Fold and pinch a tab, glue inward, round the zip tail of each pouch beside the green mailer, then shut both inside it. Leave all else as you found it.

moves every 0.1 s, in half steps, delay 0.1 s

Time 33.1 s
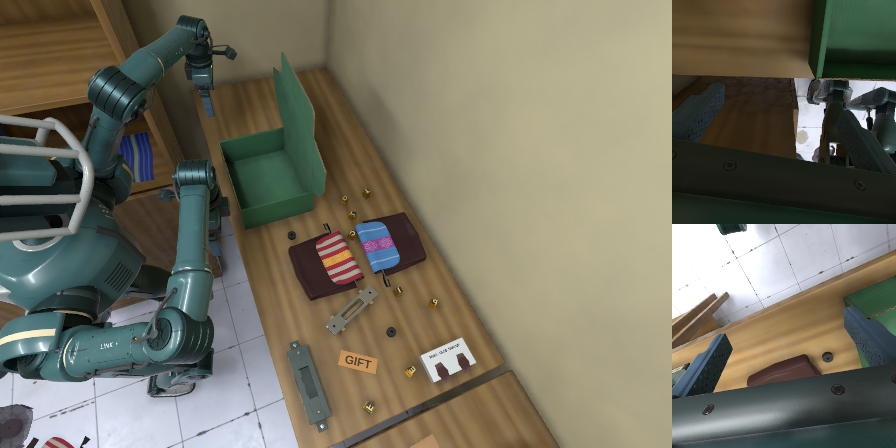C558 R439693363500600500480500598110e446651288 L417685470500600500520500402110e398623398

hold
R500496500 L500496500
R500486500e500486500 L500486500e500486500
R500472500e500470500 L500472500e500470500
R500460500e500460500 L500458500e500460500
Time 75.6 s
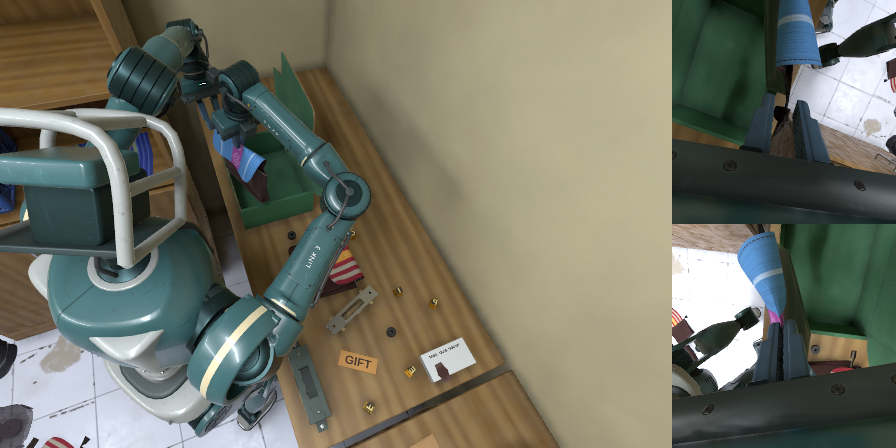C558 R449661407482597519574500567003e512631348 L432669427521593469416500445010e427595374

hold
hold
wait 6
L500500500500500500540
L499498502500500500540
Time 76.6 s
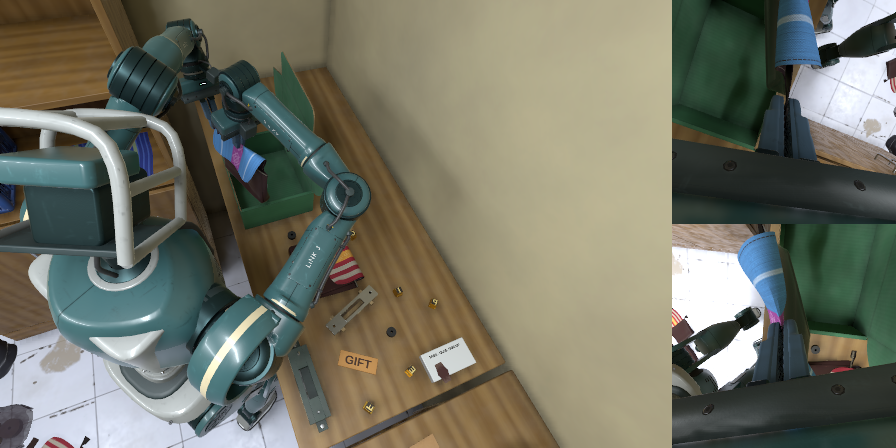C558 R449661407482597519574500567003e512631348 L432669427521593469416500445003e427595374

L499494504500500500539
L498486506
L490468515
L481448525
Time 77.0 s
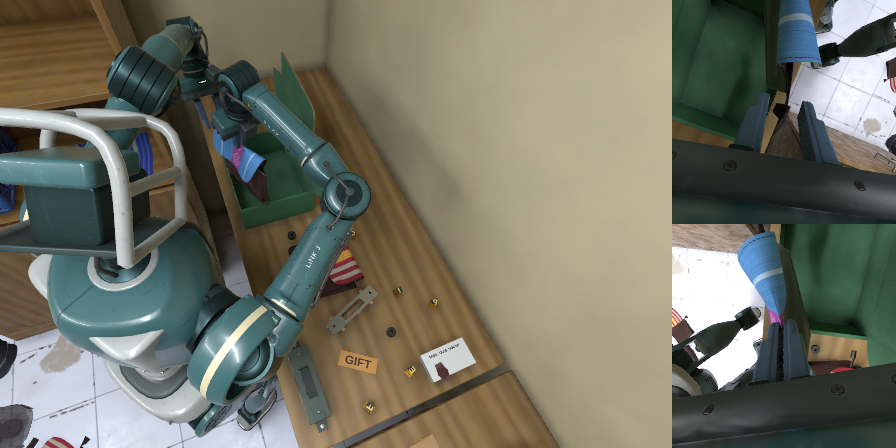C558 R449661407482597519574500567003e512631348 L432667429520593469416500445038e426595375

L480444529
L481452525
L490472515
hold
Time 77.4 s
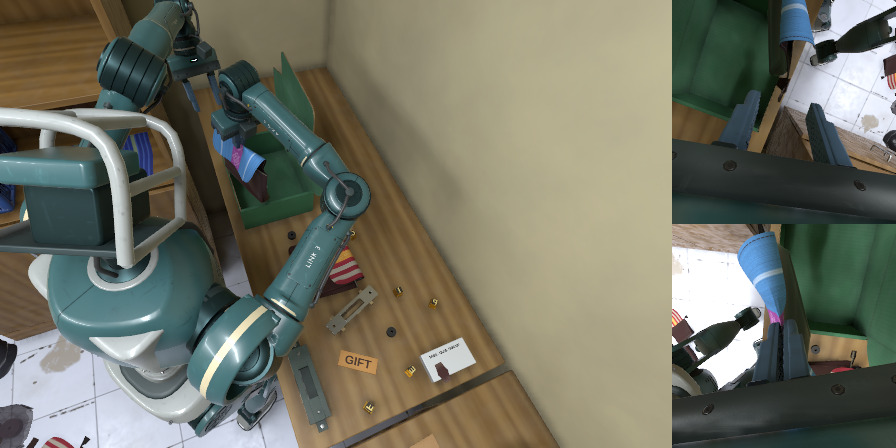C558 R449661407482597519574500567003e512631348 L428657434521593469416500445046e422593377

hold
hold
hold
R487510533500522500500 L494486519494492498500
R475524563501542498500 L490474535490484494500
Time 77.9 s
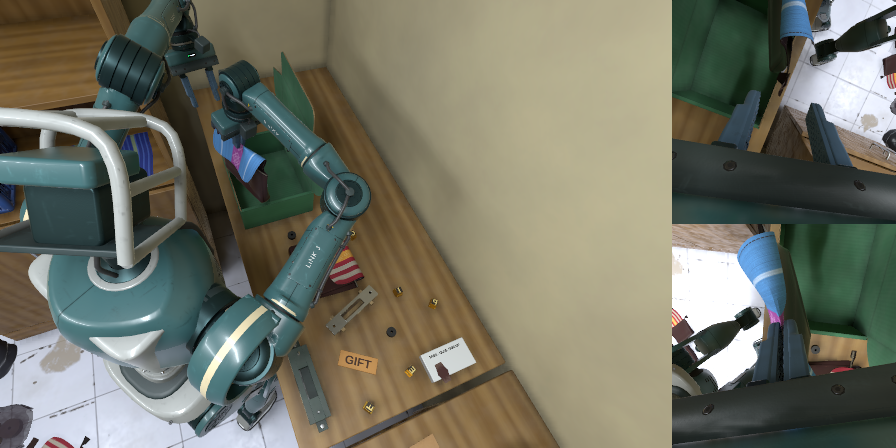C558 R449661407482597519574500567003e512631348 L428656434521593469416500445046e422593378

R471544568501544498500 L488482530491488494500
R477558553502536501500
R487572532502522501500
R491584516
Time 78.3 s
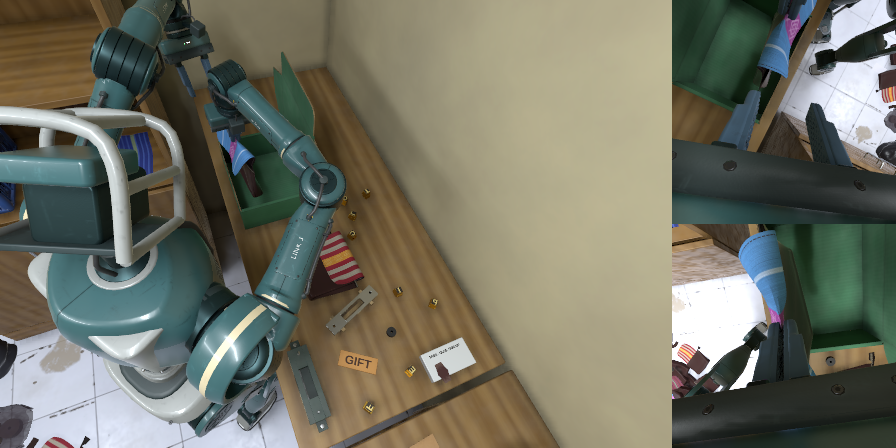C558 R444672421489597523591500541003e500635354 L426652439526590466421499439046e418594384

R494594509500502500500
R502594505
R522574509501500496500
R543548517504500491500
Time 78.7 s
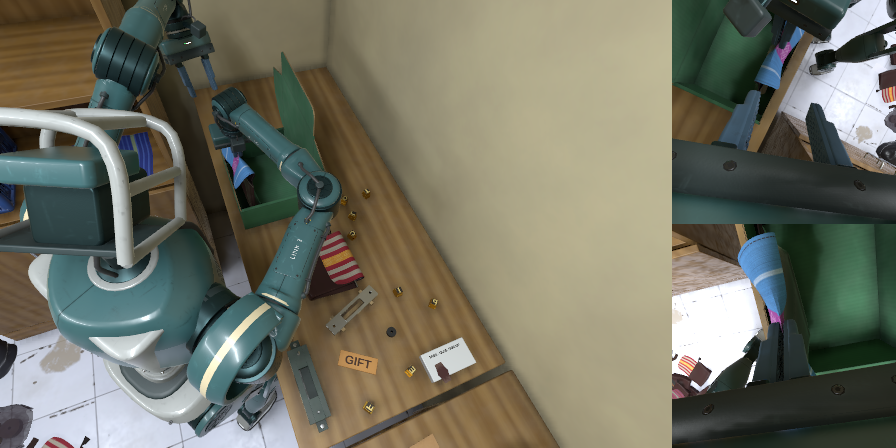C558 R443692422490597523592500540003e502644355 L426652439526590466420500439046e418594384

R558530523504500489500
R563526525504500489500
R565530526505500487500
R561536525507500483500
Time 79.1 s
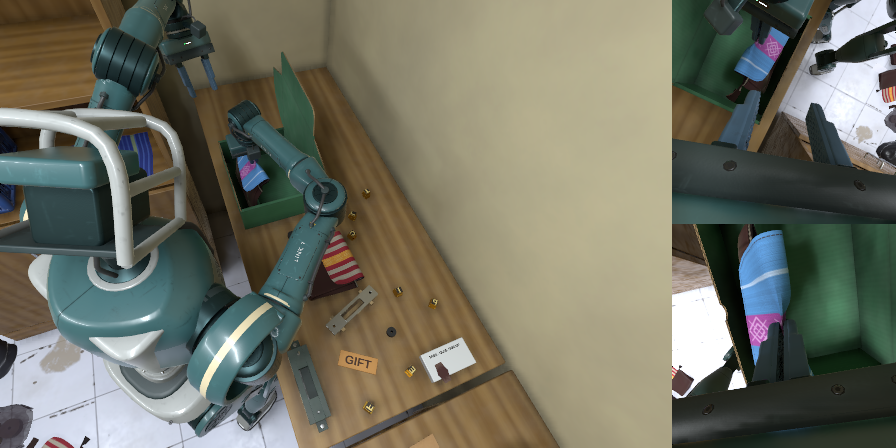C558 R455698428497596527591492540003e505646354 L426652439526590466420500439046e418594384

R558542523507502481500
R551548523509500482500
R545554518510500480500
R539560516508500480500
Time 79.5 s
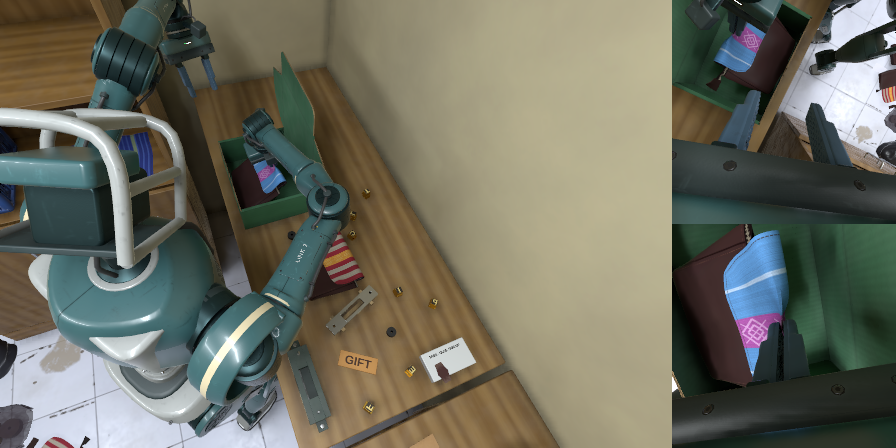C558 R467708433510594532589478539003e506650354 L426652439526590466420500439046e418594384

R531562515508500480500
R526564510507500481500
R520566508509500484500
R515564506508500486527
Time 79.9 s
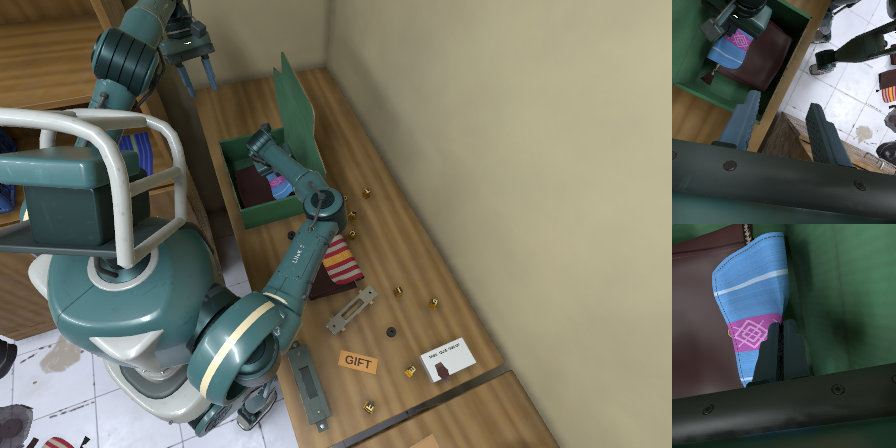C558 R473720435521590537586465537003e504654355 L426652439526590466420500439046e418594384

R509540504
hold
hold
hold
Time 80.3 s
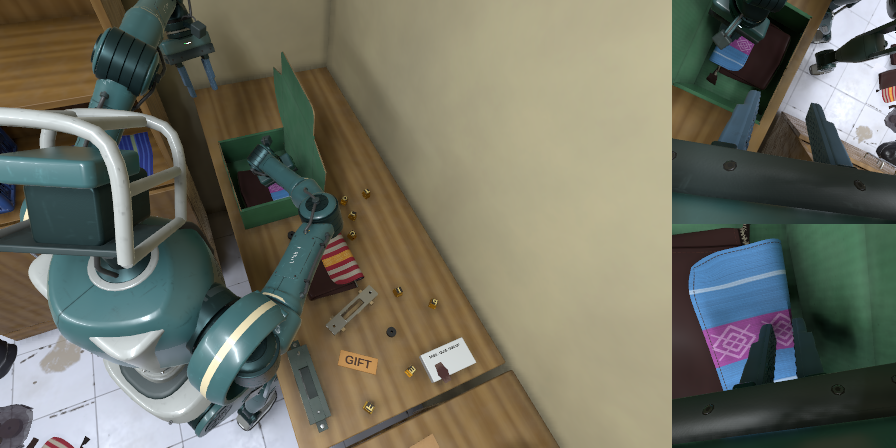C558 R475729436527588540584458536022e502658355 L426652439526590466420500439046e418594384

hold
hold
R500498500
R496490499
R482460486496500505500
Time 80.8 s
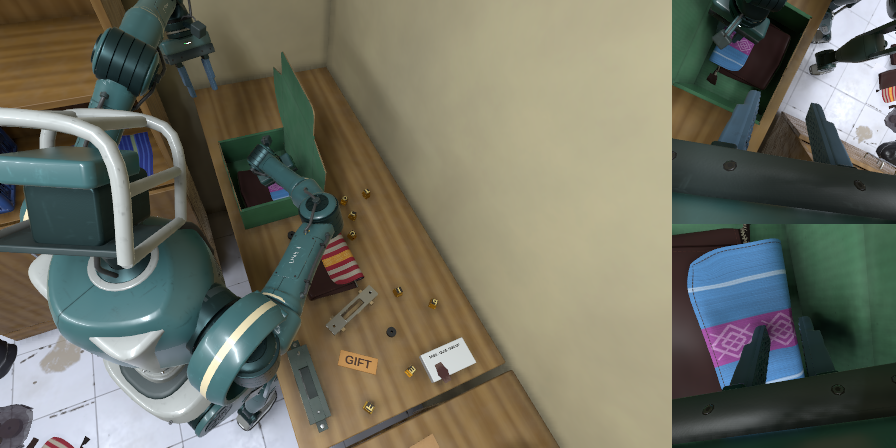C558 R475729436527588540584458536030e502658355 L426652439526590466420500439046e418594384

R468428472494500510500
R464410462495500513500
R463408457494500515500
R466412456494502515500
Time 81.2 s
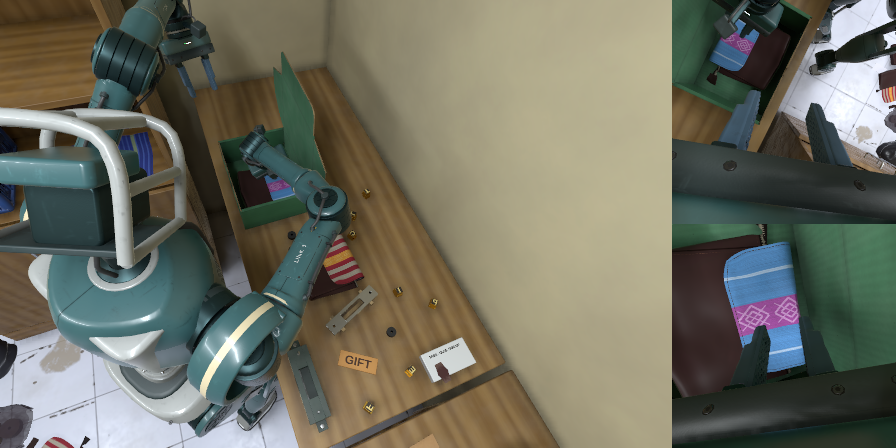C558 R469713430520591537586466537030e506651354 L426652439526590466420500439046e418594384

R471416454492502514500
R473414450492500514500 L500500500500498500500
R476420454495500513500
R484450470496500509500
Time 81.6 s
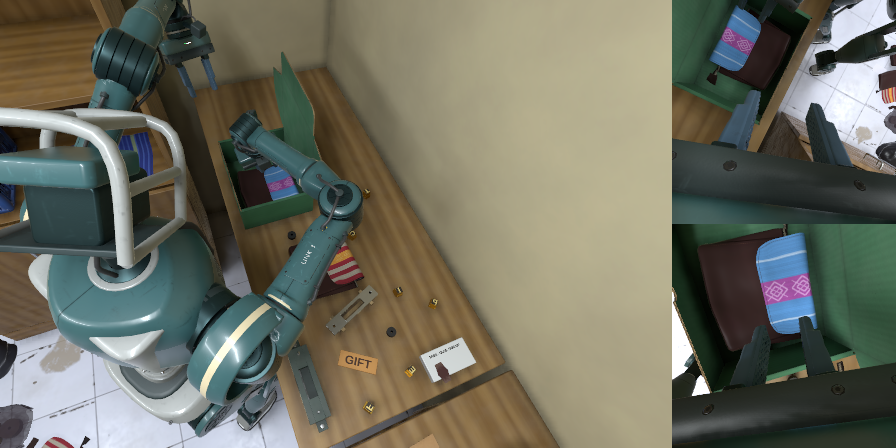C558 R463694420511594533589476538030e511641351 L426652439526590466421500439046e418594384

hold
hold
hold
R516506461493480495540
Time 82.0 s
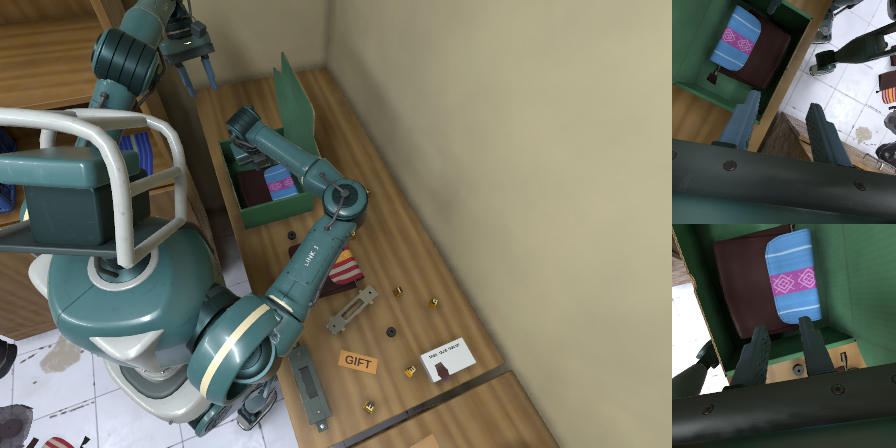C558 R461690417508594532590480538030e513638349 L426652439526590466421500439046e418594384

R533514423487458488540
R544516408486450488540
R542516405485448490540
R542516407483448489540
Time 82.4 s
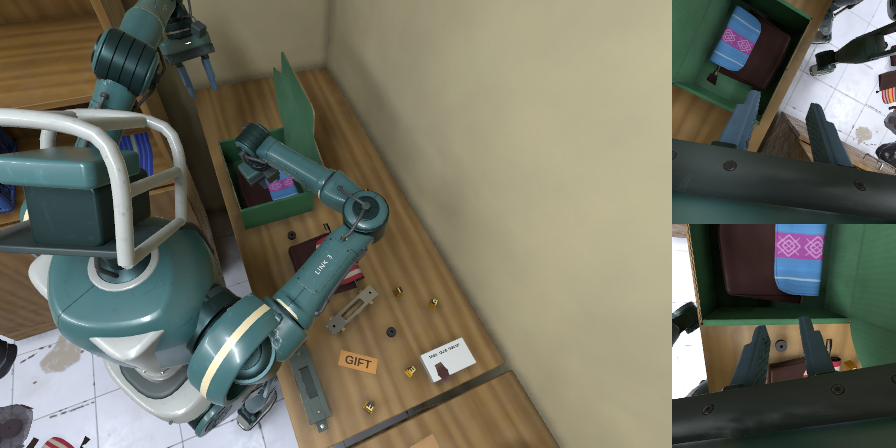C558 R468693402506596526574478564031e523638343 L426652439526590466421500439046e418594384

R543518409485446490540
R542520416484448491536
R545524421483448493500e549506442
R550528429485448494500e545512441
